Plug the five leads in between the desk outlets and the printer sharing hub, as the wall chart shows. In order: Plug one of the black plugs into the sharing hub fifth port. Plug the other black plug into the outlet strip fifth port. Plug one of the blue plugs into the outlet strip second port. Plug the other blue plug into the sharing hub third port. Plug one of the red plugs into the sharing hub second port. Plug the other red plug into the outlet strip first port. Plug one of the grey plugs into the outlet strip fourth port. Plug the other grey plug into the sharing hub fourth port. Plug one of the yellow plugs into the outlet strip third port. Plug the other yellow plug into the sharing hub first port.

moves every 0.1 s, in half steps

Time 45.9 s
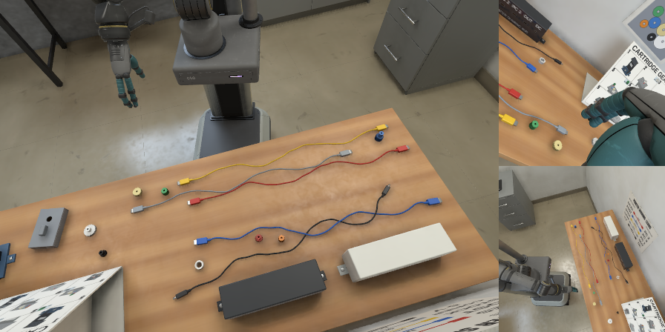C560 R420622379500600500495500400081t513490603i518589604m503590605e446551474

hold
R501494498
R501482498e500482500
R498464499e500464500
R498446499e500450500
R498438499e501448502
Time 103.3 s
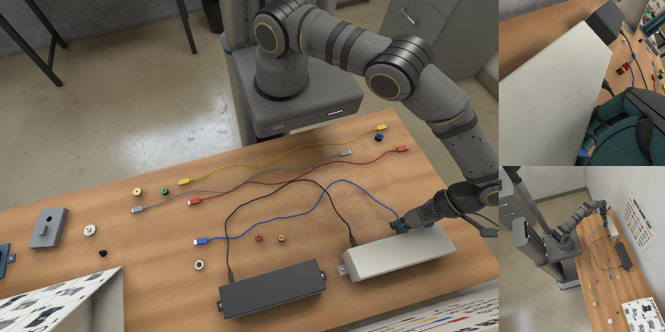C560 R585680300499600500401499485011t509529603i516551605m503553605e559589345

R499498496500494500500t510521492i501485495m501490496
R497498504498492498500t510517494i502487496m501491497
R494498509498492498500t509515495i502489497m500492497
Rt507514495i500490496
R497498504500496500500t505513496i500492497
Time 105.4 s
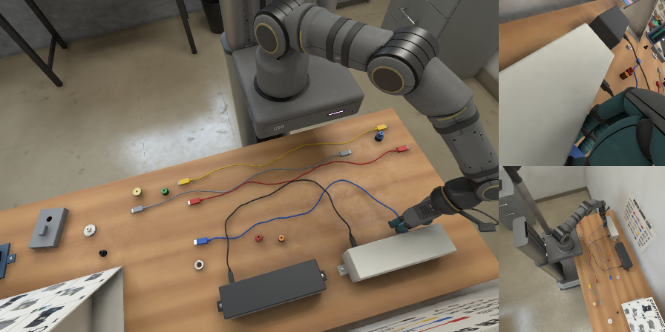C560 R584679301500600500402500479016t513524605i518553605m503553605e559585345

R500486498t501500500m500501500
R498470502
R495444513t500495500i500506500m500505500
R491424525t499498500i500503500m500502500
R490420531t499494500i500507500m500507500
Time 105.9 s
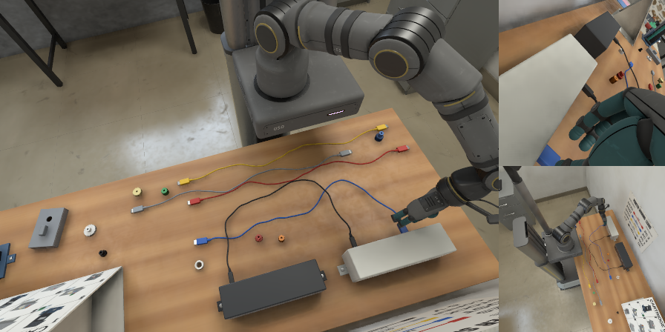C560 R584669303500600499402500479022t514522605i518557605m503556605e557577346

R490430531m501505500
R494454521
hold
hold
hold
hold
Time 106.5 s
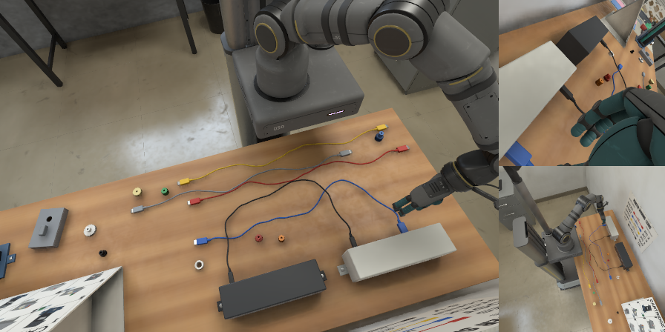C560 R583662306500600500402500479030t513518605i518561605m504561605e555568348

hold
hold
R498500498
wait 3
R474500497500510500500e494490501
R446502496500520500500e483482495
R412506494500532500500e468474488
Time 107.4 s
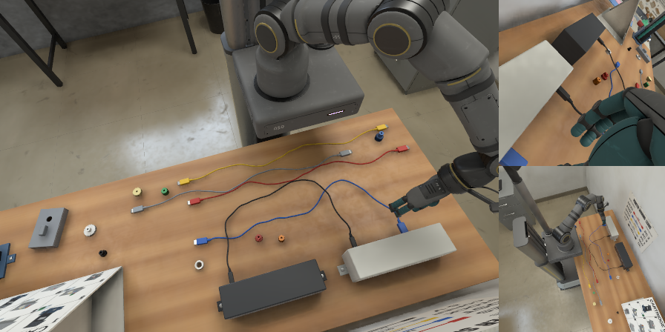C560 R580662306500600500401500484031t513518605i518561605m504561605e554567348

R391508494502538500500e459472482
R379508494502542500500e449472478
R375508495500544500500e438474470
R371508494500546500500
R369508494500546500500
